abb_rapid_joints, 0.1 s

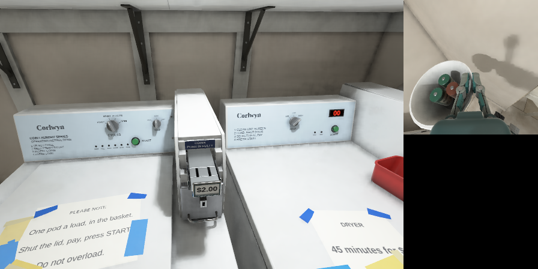R joints 4 -28 122 116 -45 86, 371 -154 1290, 64 -69 -36, -77 -61 -20, 5. Base. Head 84 29. Camera -50 245 1510, 9 87 -48, 99 -10 0
MoveAbsJ [4.4,-27.8,121.5,116.0,-44.9,86.1], vmax, fine, tool0;
g_MoveTo 5.0;
Set_base [0.0,0.0,0.0];
Set_head [84.1,28.6];

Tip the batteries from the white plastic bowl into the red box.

MoveAbsJ [4.4,-27.8,121.5,116.1,-44.9,86.2], vmax, fine, tool0;
g_MoveTo 0.0;
Set_base [59.4,2.7,0.5];
